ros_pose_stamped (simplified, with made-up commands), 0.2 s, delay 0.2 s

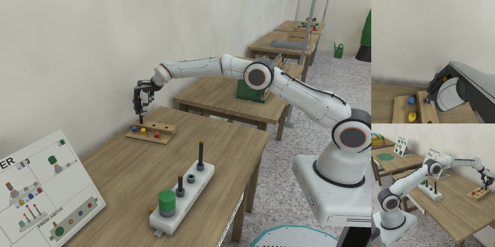R 862 -415 102, 17 3 -99, 62 -78 8, 5, tips 21 53 176, 34 77 178, 9 81 178, -14 58 83, -30 58 75. Base. Camera 585 794 697, 3 -88 -48, -100 -4 1
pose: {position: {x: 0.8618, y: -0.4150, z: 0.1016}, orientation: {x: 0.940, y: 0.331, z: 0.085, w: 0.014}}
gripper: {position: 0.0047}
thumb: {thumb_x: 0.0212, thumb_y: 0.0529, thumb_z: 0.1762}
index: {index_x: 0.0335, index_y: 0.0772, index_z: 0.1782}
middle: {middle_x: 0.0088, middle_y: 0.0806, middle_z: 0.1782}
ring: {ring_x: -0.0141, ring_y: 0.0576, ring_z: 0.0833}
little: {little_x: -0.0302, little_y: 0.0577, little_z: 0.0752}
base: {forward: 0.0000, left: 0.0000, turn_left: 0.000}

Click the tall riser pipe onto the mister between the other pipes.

pose: {position: {x: 0.8611, y: -0.4134, z: 0.1227}, orientation: {x: 0.940, y: 0.331, z: 0.085, w: 0.014}}
gripper: {position: 0.0000}
thumb: {thumb_x: 0.0223, thumb_y: 0.0660, thumb_z: 0.1719}
index: {index_x: 0.0321, index_y: 0.0713, index_z: 0.1761}
middle: {middle_x: 0.0085, middle_y: 0.0728, middle_z: 0.1751}
ring: {ring_x: -0.0144, ring_y: 0.0602, ring_z: 0.0800}
little: {little_x: -0.0306, little_y: 0.0595, little_z: 0.0725}
base: {forward: -0.0001, left: 0.0000, turn_left: 0.000}
